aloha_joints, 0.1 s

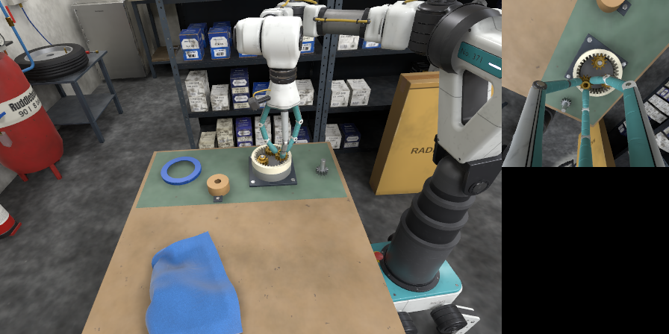R joints 93 44 -80 113 -89 98 -18, 450 -114 903, 0 0 -100, -6 -100 0, 20, tips 0 -15 199, 16 8 200, -14 9 200. Torso joints 270. Base. Camera 579 491 1374, -5 -76 -65, -99 12 -6
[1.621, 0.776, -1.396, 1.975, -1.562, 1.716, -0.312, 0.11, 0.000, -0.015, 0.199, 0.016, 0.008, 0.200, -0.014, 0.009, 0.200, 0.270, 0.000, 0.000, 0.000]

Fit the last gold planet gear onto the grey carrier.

[1.611, 0.777, -1.401, 1.977, -1.573, 1.708, -0.313, 0.03, 0.000, -0.003, 0.195, -0.001, -0.001, 0.194, 0.002, -0.001, 0.194, 0.270, 0.000, 0.000, 0.000]
